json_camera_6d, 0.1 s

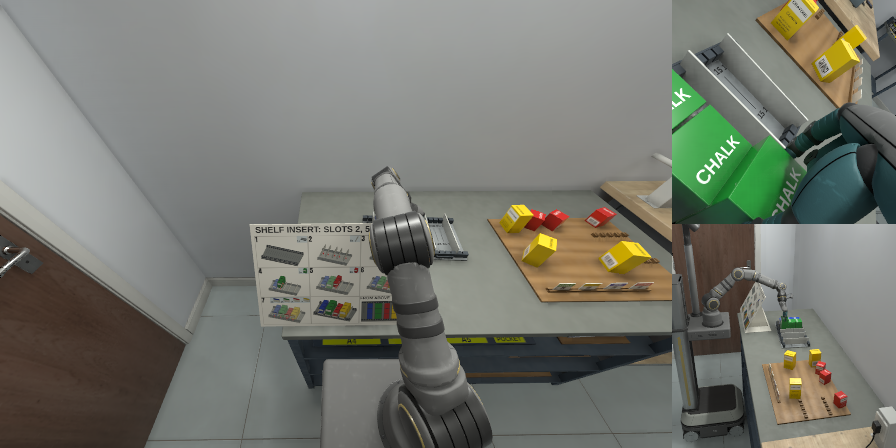R 243 7 779, 0 69 72, 100 3 -4, 36, tips 13 6 105, 13 70 105, 5 38 52. Base. Head 0 46. Camera 682, 0 -70 -72
{"arm": {"position": [0.243, 0.007, 0.779], "rotation": [0.050, -0.721, 0.691, 0.999, 0.033, -0.038], "gripper": 0.036, "thumb": [0.013, 0.006, 0.105], "index": [0.013, 0.070, 0.105], "middle": [0.005, 0.038, 0.052]}, "base": [0.000, 0.000, 0.000], "head": [0.000, 0.801]}

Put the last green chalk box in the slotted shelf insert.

{"arm": {"position": [0.243, 0.014, 0.787], "rotation": [0.050, -0.722, 0.690, 0.999, 0.033, -0.037], "gripper": 0.020, "thumb": [0.014, 0.023, 0.103], "index": [0.014, 0.054, 0.104], "middle": [0.005, 0.038, 0.052]}, "base": [0.000, 0.000, 0.000], "head": [-0.001, 0.801]}
